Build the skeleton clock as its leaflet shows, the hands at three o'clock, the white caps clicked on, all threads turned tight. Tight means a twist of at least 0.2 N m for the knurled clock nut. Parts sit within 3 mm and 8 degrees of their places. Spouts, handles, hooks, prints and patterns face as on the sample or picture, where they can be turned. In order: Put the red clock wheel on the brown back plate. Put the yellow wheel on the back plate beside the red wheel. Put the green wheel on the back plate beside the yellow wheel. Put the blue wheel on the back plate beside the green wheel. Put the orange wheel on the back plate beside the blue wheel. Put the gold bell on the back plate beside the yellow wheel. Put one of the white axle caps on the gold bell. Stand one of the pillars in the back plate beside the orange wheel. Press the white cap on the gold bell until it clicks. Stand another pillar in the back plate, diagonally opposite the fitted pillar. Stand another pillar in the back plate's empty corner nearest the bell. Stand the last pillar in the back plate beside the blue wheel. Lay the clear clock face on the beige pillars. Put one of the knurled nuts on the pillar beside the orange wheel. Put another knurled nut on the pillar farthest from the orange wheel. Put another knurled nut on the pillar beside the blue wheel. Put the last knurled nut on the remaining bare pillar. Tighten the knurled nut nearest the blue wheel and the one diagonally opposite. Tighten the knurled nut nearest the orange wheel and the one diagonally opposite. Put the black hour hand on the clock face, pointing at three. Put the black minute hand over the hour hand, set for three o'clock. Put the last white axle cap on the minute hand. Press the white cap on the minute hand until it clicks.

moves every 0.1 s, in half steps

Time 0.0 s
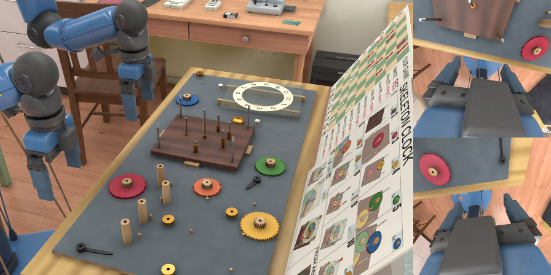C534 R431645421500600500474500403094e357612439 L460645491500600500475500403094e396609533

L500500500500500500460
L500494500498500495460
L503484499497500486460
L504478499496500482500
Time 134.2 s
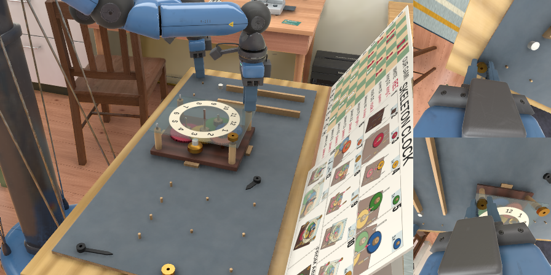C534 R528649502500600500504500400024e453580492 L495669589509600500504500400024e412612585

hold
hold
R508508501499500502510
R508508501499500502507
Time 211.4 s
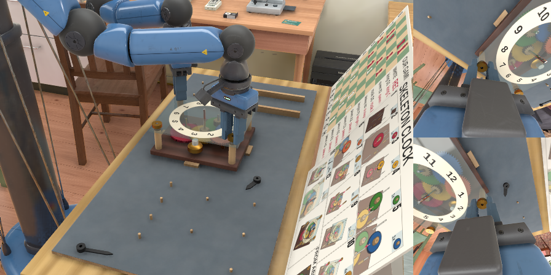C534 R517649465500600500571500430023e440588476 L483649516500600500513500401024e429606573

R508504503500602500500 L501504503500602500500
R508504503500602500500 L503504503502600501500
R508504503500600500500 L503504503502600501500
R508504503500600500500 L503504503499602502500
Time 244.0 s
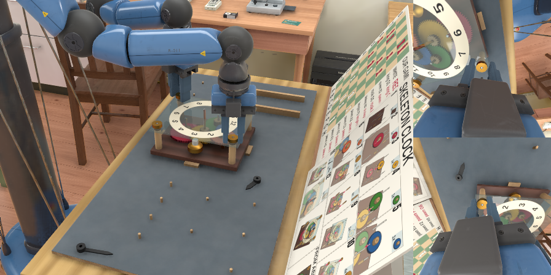C534 R517650465501600500400501505023e439589476 L483650516500600500431500572032e429606573

L502502501500514500500
L502504501500518500500
L504504501500518500500
L503504503500510500500
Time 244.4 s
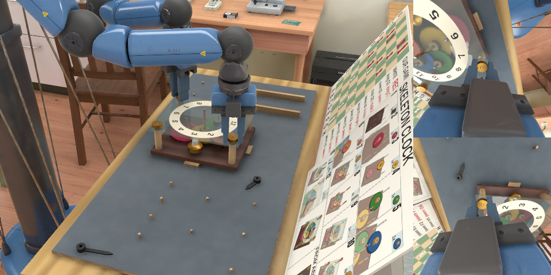C534 R517650465501600500400501505023e439589476 L483650516500600500440500580023e429606573

hold
hold
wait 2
R504504501500508500500 L501504503500508500500
R504504501500520500500 L501504503500520500500
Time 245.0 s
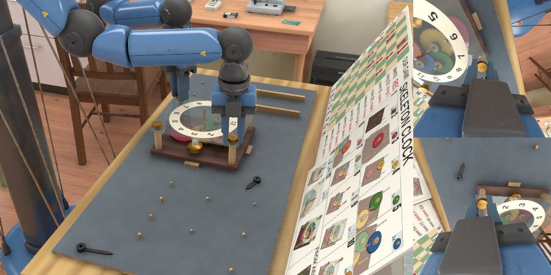C534 R517650465501600501400501507023e439589476 L483650516501600500442500582022e429606573

R504504501500544500500 L501504503499544502500
R504504501500560500500 L501504503499560502500
R504504501500542500500 L501504503500542500500
L501504503500516500500
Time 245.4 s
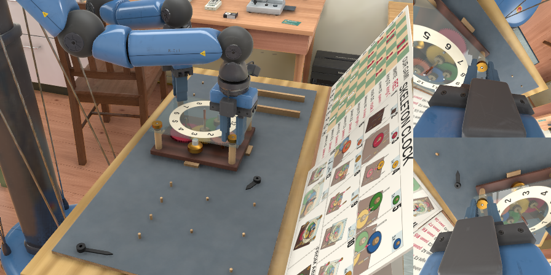C534 R517650465501600500408501538025e439589476 L483650516500600500470501595024e428606573

hold
hold
R504504501500500500510 L501504503500502500510
R504504501500500500508 L501504503500502500508
hold
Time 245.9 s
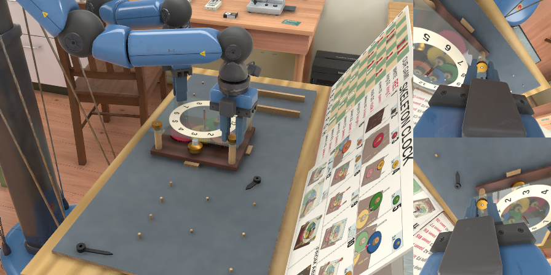C534 R517650465502600500408501539024e439589476 L483650516501600500472501596030e428606573

hold
hold
hold
hold
hold
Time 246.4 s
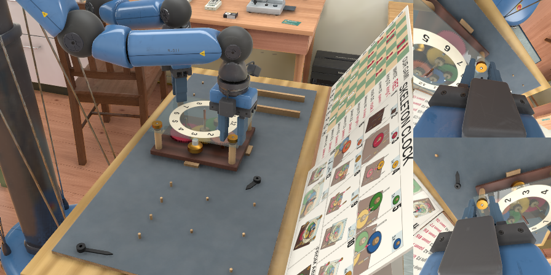C534 R517650465502600500408501539033e439589476 L483650516501600500472501596031e428606574

hold
hold
L504502501500492500500
L504502501500480500500
L504504501499450502500
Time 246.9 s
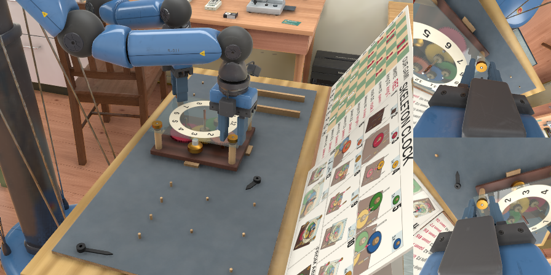C534 R517650465502600500408501539033e439589476 L483650516501600500460501592031e428606573

L504504501499422502500
L504504501500410500500
L502502501500408500500
L502502501500406500500
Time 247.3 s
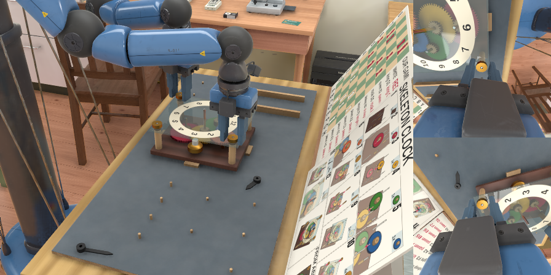C534 R517650465502600500408501539033e439589476 L483650516501600500411501546031e428606573

L504504501500406500500
L504504501499406502500
L503504503499414502500
L503504503500448500500
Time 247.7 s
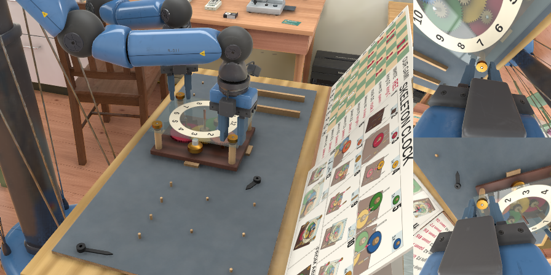C534 R517650465502600500408501539033e439589476 L483650516500600500402500482031e429606573

L502502501500482500500
L502502501
hold
R504500501500500500497 L504502501
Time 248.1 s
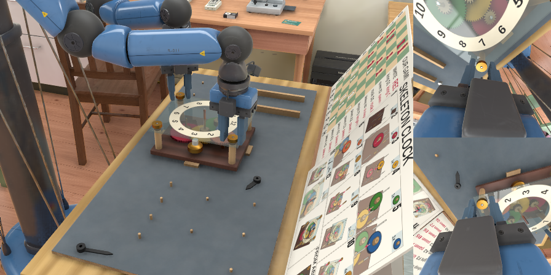C534 R517650465502600500408501539033e439589476 L483650516501600500402501478031e428606573

R504488501500496500500 L504488501500498500500
R506478500498490499500 L505474504500494500500
R510478495497480497500 L508470518499482497500
R517484489496470494500 L516474533496472494500
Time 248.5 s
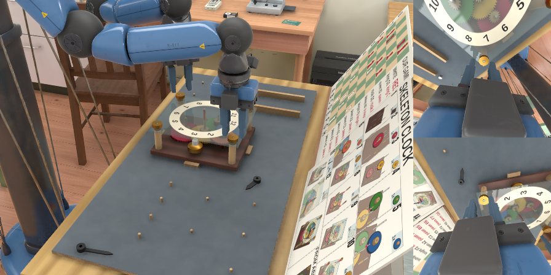C534 R518645464504600499404504528030e439589476 L484644519502600499405502469031e429606574

R523492483496466494500 L521490548496468494500
R530496481496464494500 L526506558496468494500
R533502478494464494500 L526516563496468494500
R534506476493464495500 L526520563496468494500
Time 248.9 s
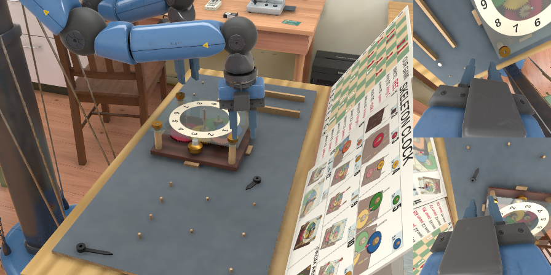C534 R523644460509600497400509500030e441587475 L489645531508600496416504446031e424607579

R534508476493464495500 L526520563496468494500
R532512476492466493500 L527520561495470496500
R527522478492466493500 L525522556495470496500
R525530484491466495500 L521524548496468494500
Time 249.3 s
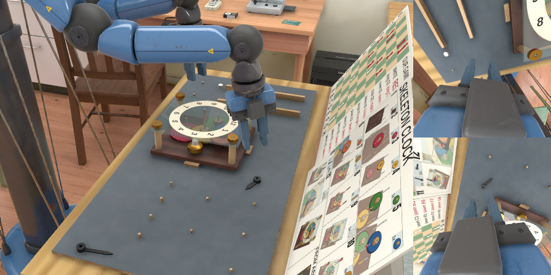C534 R529647454515599494405513473030e444585473 L494649544512599495432504427031e420608583

R519534488491466497500 L516526533494468494500
R515536493491466497500 L510526519493470495500
R512538496491466495500 L505518508496482499500
R510538497491464495500
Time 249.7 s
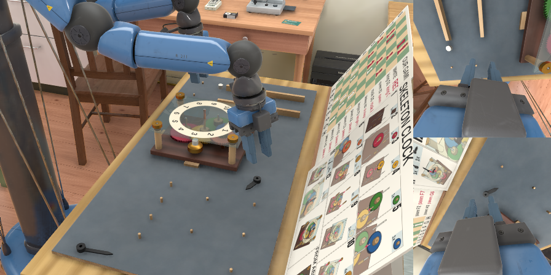C534 R531654453520598492416513447030e445584472 L496652547516599493446503416031e416608585

R507536498489464496500
R509532499489466496500
R506528500489466496500
R506522500489468496500
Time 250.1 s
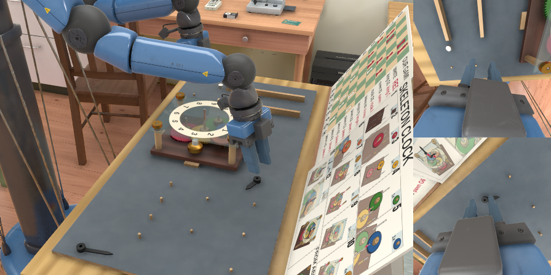C534 R532660452525596490434509426030e443585473 L496652547516599494446503416031e416608585

R506518502488468498500
R506514500486466497500
R506512500486466497500
R506512500488468498500
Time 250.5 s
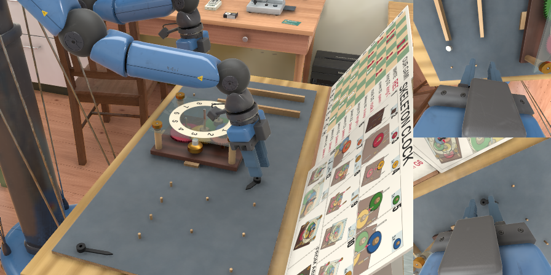C534 R532662452530594487455502410030e441587473 L496652547516598494446503416031e416608585

R506512500492480499500
R504512501496492499500
R506510502
hold
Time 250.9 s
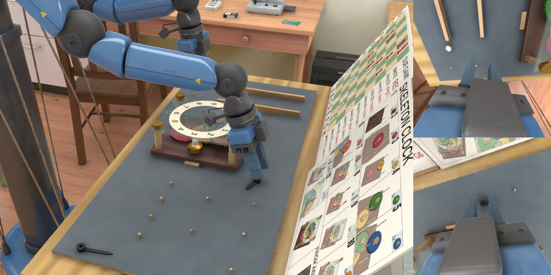C534 R533663452532594487462500408030e440588474 L496652547516599494446503416031e416608585

hold
R504504501
R504506501
R504516501499500502500
R504524501
R506524502
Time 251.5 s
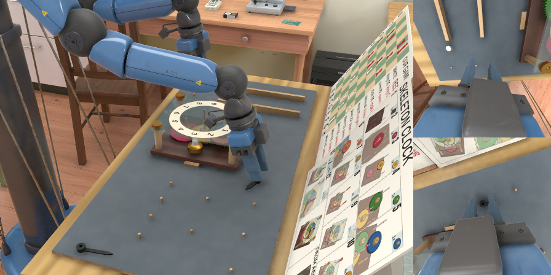C534 R532665452532594487462500408030e441587473 L496652547516598494446503416031e416608585

R506520500
R506514500
hold
hold
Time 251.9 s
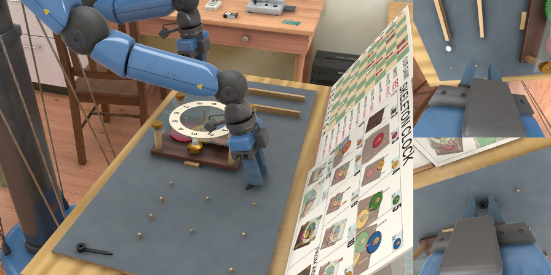C534 R533668452532594487462500408030e442586473 L496652547516599494446503416031e416608585

R504504501500500500471
hold
hold
hold
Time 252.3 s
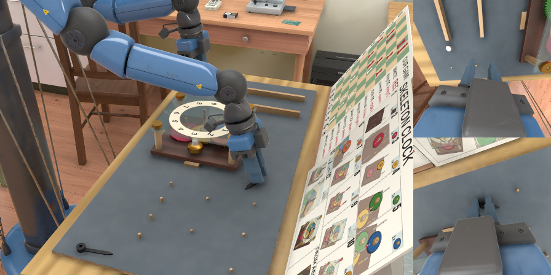C534 R532668452532594487462500408016e442587473 L496652547516599494446503416031e416608585

hold
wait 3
R506486500499498502500 L514508516501492504495
R506464502499496502500 L526514533501486509500
R506440502499492502500 L541522551502484511500
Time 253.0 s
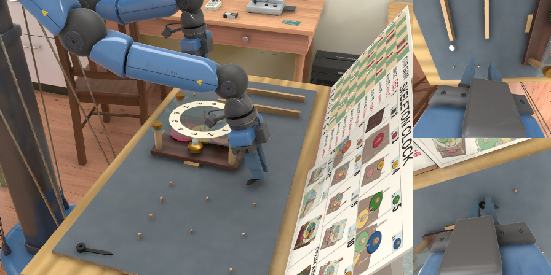C534 R532663452531594487463500407016e440588474 L498653551513599495450502413031e419608584

R502422505501486503500 L553528566502482511500
R491416518501482503500 L556530569502482511500
R479420535500482500500 L552532563503484510500
R461440554500482500500 L534530542505484510500
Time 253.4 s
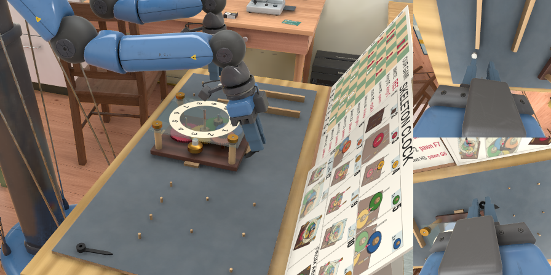C534 R530644456533594491475500403016e434592475 L509659564505600497462499408026e430607583

R448460568499482502500 L515528523505484510500
R440478576499482502500 L507522509502488505500
R438488582502482501500 L505514504
R438494582502482501500 L502508501
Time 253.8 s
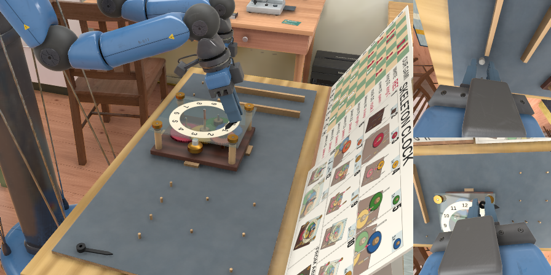C534 R517637472534594496488500401016e422600480 L511663567501600499470500405026e434606582

R438498582499482502500 L502506501502500501500
R442504577499482502500
R452508568502484501500
R471516545502486501500
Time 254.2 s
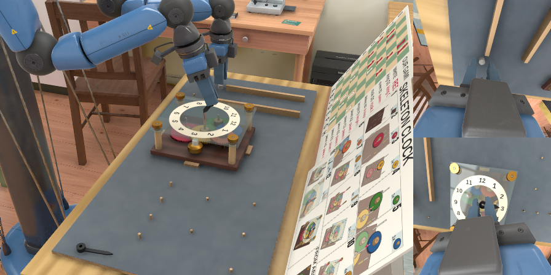C534 R504636488534594500501500400016e410604484 L511664567500600500470500405026e434606582

R488524521500488500500
R499524508500492500500
R503516503
R504510501
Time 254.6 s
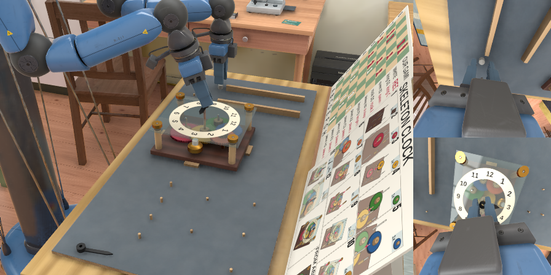C534 R502640491534594502507500400016e407605484 L511664567500600500470500405026e434606582

hold
hold
hold
hold
R502520501 L504516501
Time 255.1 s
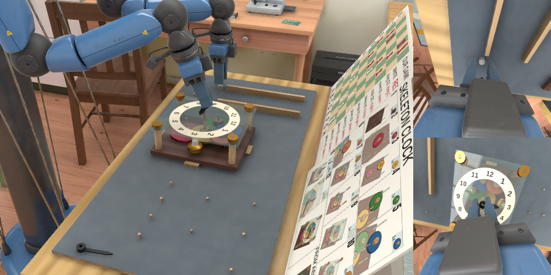C534 R502640491534594502507500400016e407605484 L511664567500600500470500405026e434606582

R502534501500498500500 L504530501
R502526501 L504532501
L504526501
L504516501
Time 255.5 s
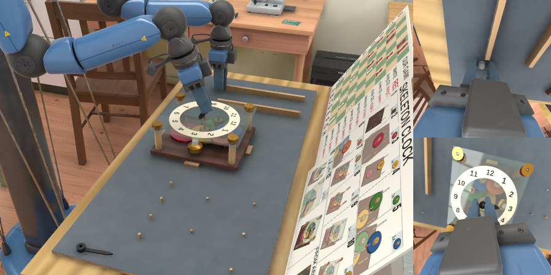C534 R502644491534594503508500400016e406605484 L511669567500600500470500405026e435606582

R504508501
hold
hold
R504518501 L504506501499500502473
R504530501
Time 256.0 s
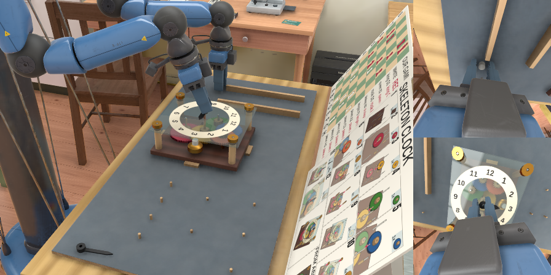C534 R502645491534594502508500400016e406605484 L511669567500600500470500405026e435606582

R504534501
R504528501
R504518501
hold
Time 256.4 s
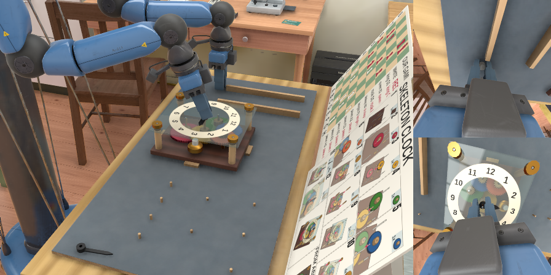C534 R502648491534594503508500400016e405605484 L511669567500600500470500405014e435606582

hold
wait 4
L506506500
hold
hold
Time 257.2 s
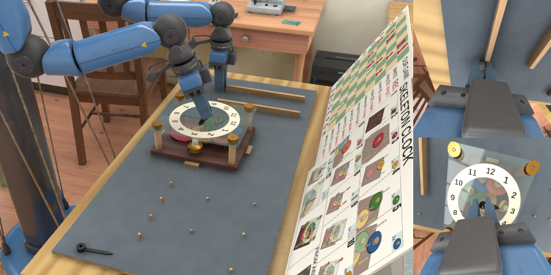C534 R502648491535594503508500400016e405605484 L511669567500600500470500405014e435606582

hold
R504508501500506500500
R504504501500512500500
hold
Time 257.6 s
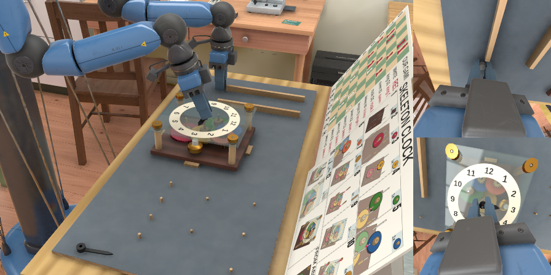C534 R502648491535594501503500400016e405605484 L511669567500600500470500405014e435606582

R504504501501504503500
hold
R504504501500500500500
hold
R504504501500500500510
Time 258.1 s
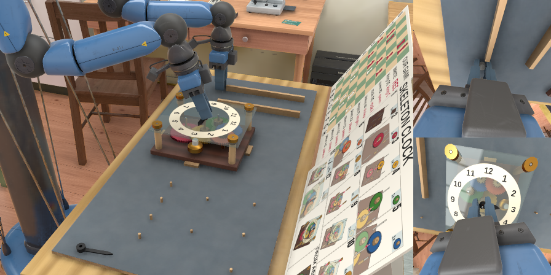C534 R502648491534594501502500400016e405605484 L511669567500600500470500405014e435606582

R504504501500500500508
hold
hold
hold
hold
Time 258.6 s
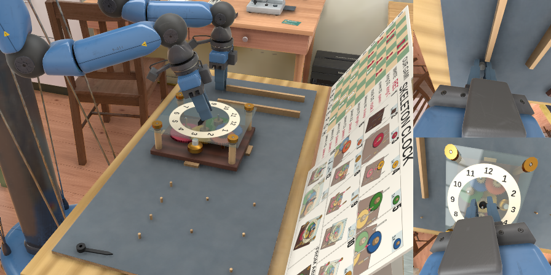C534 R502648491535594501502500400024e405605484 L511669567500600500470500405014e435606582

R502482501499502502506
R498462493499506502500
R483462466501510503500
R464472436501512504500
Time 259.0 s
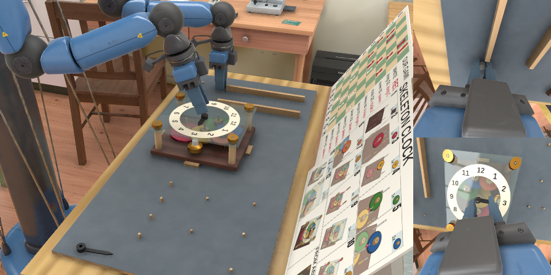C534 R498641485533594499497501400030e405605484 L511669567500600500470500405014e435606582

R451492418501514504500
R447512411501516503500
R446524408501516503500
R447528411501514504500
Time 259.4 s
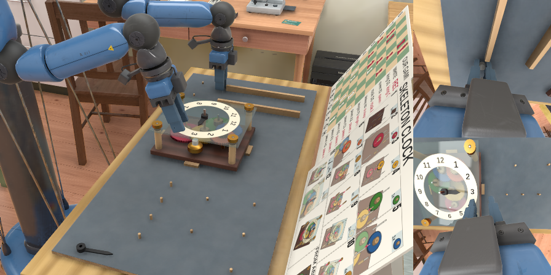C534 R485643465531595497485502401030e395607481 L511669567500600500470500405014e435606582

R447528411499514504500
R447528411499516504500
R447528411499516504500
R447528411499514502500
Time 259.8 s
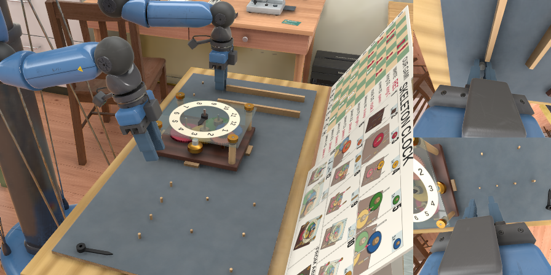C534 R473648445528596494474502403030e387608481 L511669567500600500470500405014e435606582

R445528410499514502500
R446526408499516504500
R448526409499516504500
R448528409499516504500
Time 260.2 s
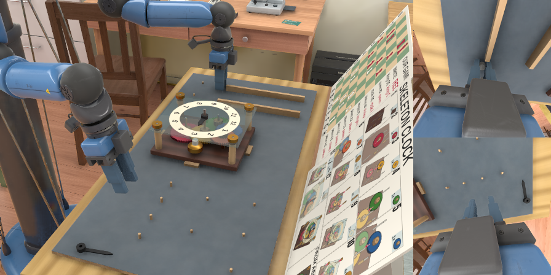C534 R460653425526596491463502407030e385608482 L511669567500600500470500405014e435606582

R446528408499516504500
R447526411499514502500
R450526414497514501500
R455528420497516503500
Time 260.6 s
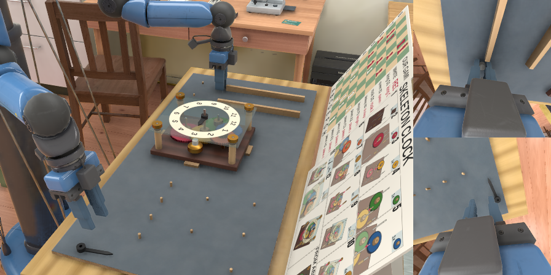C534 R447659405524596488453501412030e387608478 L511669567500600500470500405014e435606582

R467528443499516504500
R484526469499514502500
R496522488497510501500
R503514499
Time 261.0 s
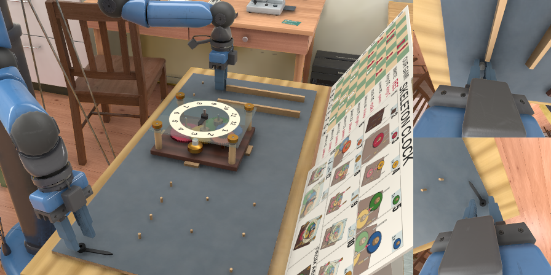C534 R443664399522597486445500416030e388607476 L511669567500600500470500405014e435606582

hold
R504504501
hold
hold
hold
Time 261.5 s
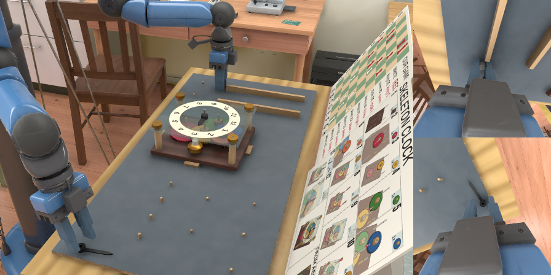C534 R443664399522597486445500416030e388607476 L511669567500600500470500405014e435606582

hold
R504500501
R504498501
hold
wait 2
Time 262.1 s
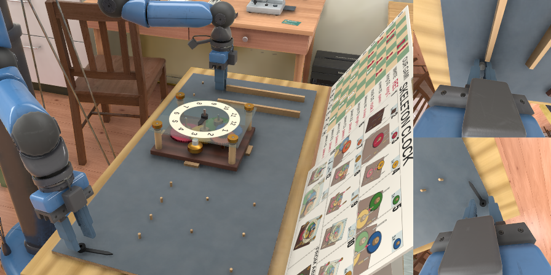C534 R443664399522597486445500416030e388607476 L511669567500600500470500405014e435606582

R503512503
R503522503
R501524503
R502520501
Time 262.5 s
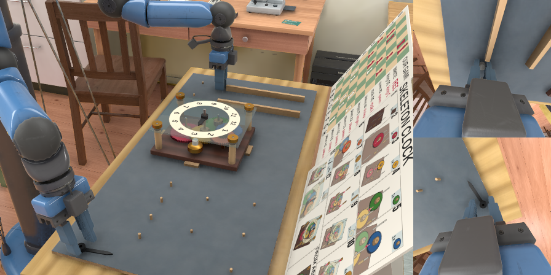C534 R443667399522597486445500416030e388607476 L511669567500600500470500405014e435606582

hold
R504504501
hold
hold
R503502503502500501470
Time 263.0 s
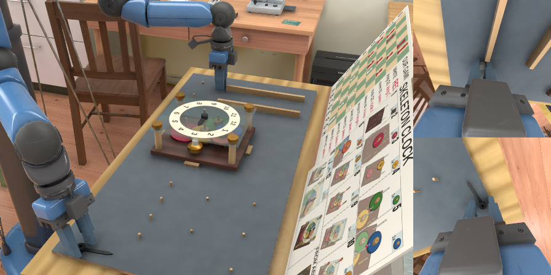C534 R443669399522597486445500416030e388607476 L511669567500600500470500405014e435606582

hold
hold
hold
hold
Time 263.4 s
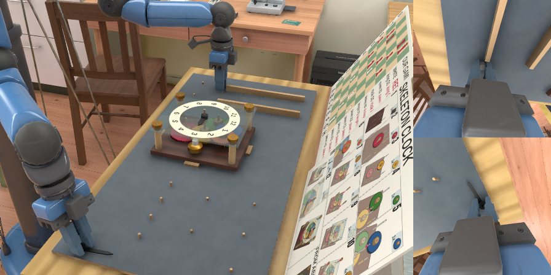C534 R443669399522597486445501416016e388607476 L511669567500600500470500405014e435606582

hold
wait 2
R505482504
R510462512
R528460540499502502500
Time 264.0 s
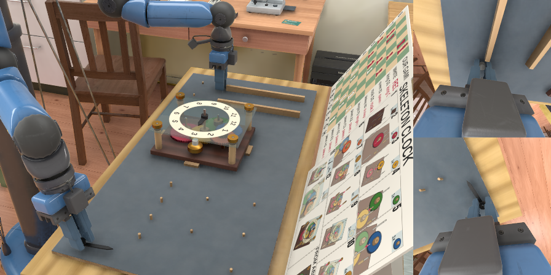C534 R444664400522597486445500416016e388607476 L511669567500600500470500405014e435606582

R545466569499504502500
R554472586500504500500
R558476591
R560478592502502501500
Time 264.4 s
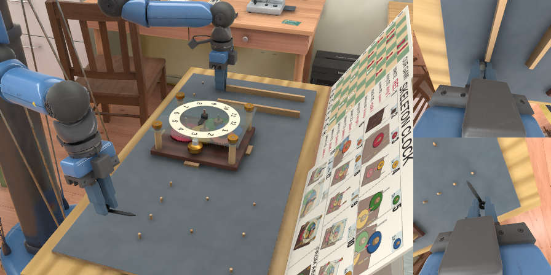C534 R455657417521597485443500418016e385608481 L511669567500600500470500405014e435606582

R561478590502502501500
R562478593503502499500
R560478592501504498500
R561478590
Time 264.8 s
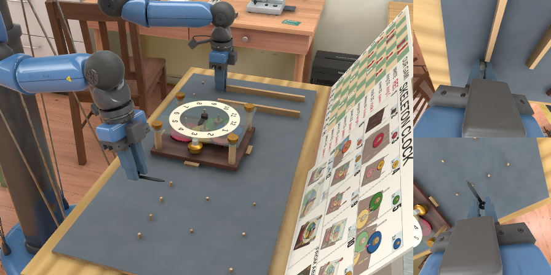C534 R467651437521597484441500420016e386608481 L511669567500600500470500405014e435606582

R560478592502502501500
R560478592502502501500
R561478590502502501500
R561478590502504501500
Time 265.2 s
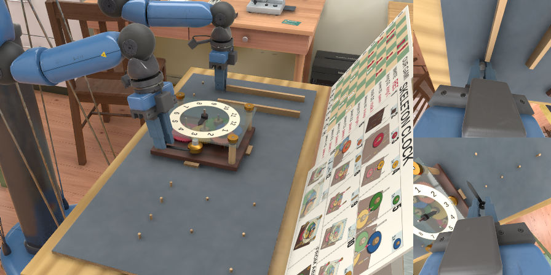C534 R480645457520597484439500421016e394607481 L511669567500600500470500405014e435606582

R560480592
R560478592502502501500
R561478590502502501500
R558480587500504500500
